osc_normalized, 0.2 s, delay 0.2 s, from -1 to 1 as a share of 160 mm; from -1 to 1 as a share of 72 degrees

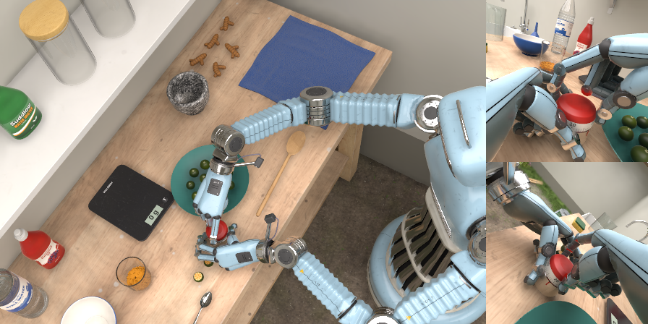R 717 -103 57, 10 -1 -100, 52 85 4, 13, tips 13 74 127, 30 144 129, 4 63 70, -9 59 62, -21 58 57. L 733 -78 23, 18 -80 -57, -98 -21 -2, 71, tips 14 -29 126, 28 -111 127, 6 -124 127, -9 -58 63, -21 -57 57. Camera 593 457 1476, 1 -45 -89, -97 21 -12

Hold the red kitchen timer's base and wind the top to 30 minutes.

[-0.015, 0.009, -0.001, 0.058, 0.071, -0.136, 1.00, 0.000, 0.000, 0.000, 0.000, 0.000, 0.000, 0.000, 0.000, 0.000, 0.000, 0.000, 0.000, 0.000, 0.000, 0.000, 0.000, 0.000, 0.000, 0.000, 0.000, 0.000, -0.03, 0.000, 0.000, 0.000, 0.000, 0.000, 0.000, 0.000, 0.000, 0.000, 0.000, 0.000, 0.000, 0.000, 0.000, 0.000]
